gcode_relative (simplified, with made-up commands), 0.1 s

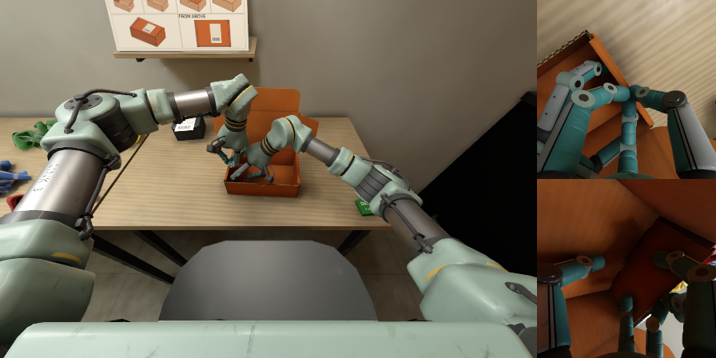R 536 98 37, 5 64 -76, 4 76 65, 68, tips 0 -38 144, 38 22 147, -39 22 147. L 537 126 88, 3 24 -97, 7 97 24, 0, tips 0 11 146, 6 0 141, -6 0 141. Base. Head 0 50. Camera 96 -3 520, 64 0 -77, 0 -100 0

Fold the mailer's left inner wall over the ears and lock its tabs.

T1 G91 G1 X0.0 Y0.0 Z0.0 A0.0 B0.0 C0.0 S109.8
T2 G91 G1 X-0.4 Y0.1 Z-2.0 A0.0 B0.0 C0.0 S0.9
T2 M100 (thumb) 0.0 -2.1 -0.8
T2 M100 (index) -1.6 1.5 -0.5
T2 M100 (middle) 2.1 1.6 -0.5
